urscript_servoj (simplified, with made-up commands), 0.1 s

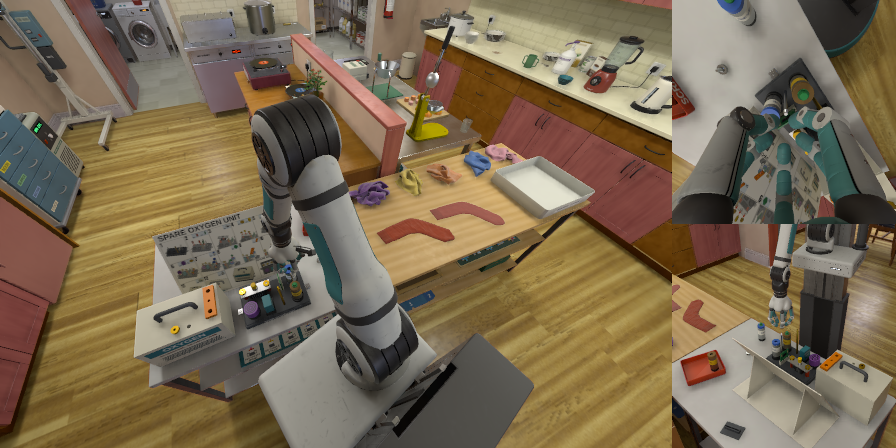R joints 2 31 126 0 23 -75, 476 -15 222, 1 0 -100, 30 96 0, 29, tips 0 -22 146, 22 -7 146, 14 19 146, -14 19 146, -22 -7 146. Torso joints 896. Base. Camera 2 140 1018, 50 -40 -77, -62 -79 0
servoj([0.0382, 0.5327, 2.1926, 0.0029, 0.4044, -1.3116])
rq_move(207)
set_thumb([0.000, -0.022, 0.146])
set_index([0.022, -0.007, 0.146])
set_middle([0.014, 0.019, 0.146])
set_ring([-0.014, 0.019, 0.146])
set_little([-0.022, -0.007, 0.146])
set_torso([0.896])
set_base([0.000, 0.000, 0.0000])

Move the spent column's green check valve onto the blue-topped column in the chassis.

servoj([0.0167, 0.5634, 2.2556, 0.0040, 0.3223, -1.2397])
rq_move(216)
set_thumb([0.000, -0.020, 0.146])
set_index([0.019, -0.007, 0.145])
set_middle([0.012, 0.016, 0.146])
set_ring([-0.012, 0.016, 0.146])
set_little([-0.019, -0.006, 0.146])
